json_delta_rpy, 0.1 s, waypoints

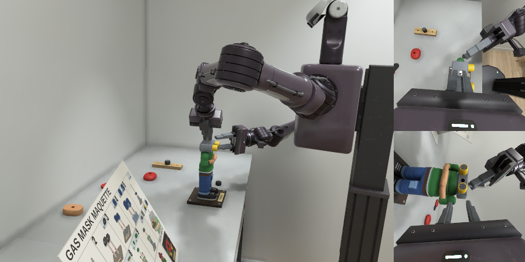R 426 35 207, 61 79 -4, -10 12 99, 32. L 435 115 247, 15 -55 -82, -97 -26 -1, 9. Base. Camera -50 1183 536, 43 -87 -22, -89 -45 3

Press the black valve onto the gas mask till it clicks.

{"right": {"position": {"x": 30.6, "y": -19.0, "z": 1.7}, "rotation": {"roll": -5.7, "pitch": -3.5, "yaw": -1.2}, "grip": 0.48}, "left": {"position": {"x": 0.8, "y": 0.4, "z": -0.1}, "rotation": {"roll": -0.5, "pitch": 0.3, "yaw": -0.3}, "grip": 0.00}, "base": {"forward": 0.3, "left": 0.2, "turn_left": 0.0}}
